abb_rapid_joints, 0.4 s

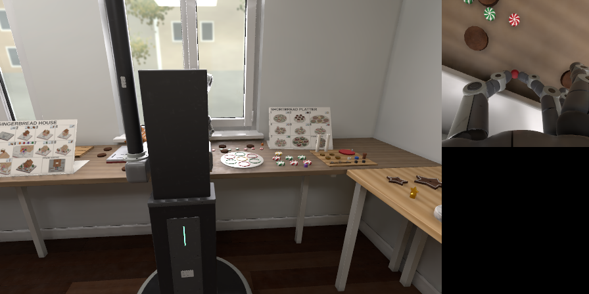R joints 16 66 23 53 -56 96 -133, 719 -96 58, -26 -9 -96, -33 94 0, 12, tips 0 -20 176, 30 111 167, 0 15 178, -30 110 168. Torso joints 765. Base. Camera -809 -77 505, 94 -8 -32, -9 -100 -1
MoveAbsJ [15.7,65.7,22.9,52.9,-56.3,96.4,-132.9], vmax, fine, tool0;
g_MoveTo 11.6;
Set_thumb [0.0,-19.6,176.0];
Set_index [30.3,111.0,167.1];
Set_middle [0.0,15.2,178.1];
Set_ring [-30.3,110.2,167.9];
Set_torso [765.0];
Set_base [0.0,0.0,0.0];

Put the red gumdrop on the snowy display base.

MoveAbsJ [17.3,52.6,28.4,72.7,-55.6,85.1,-136.7], vmax, fine, tool0;
g_MoveTo 0.0;
Set_thumb [0.0,-17.1,175.1];
Set_index [30.3,112.0,166.7];
Set_middle [0.0,10.9,176.9];
Set_ring [-30.3,110.1,168.0];
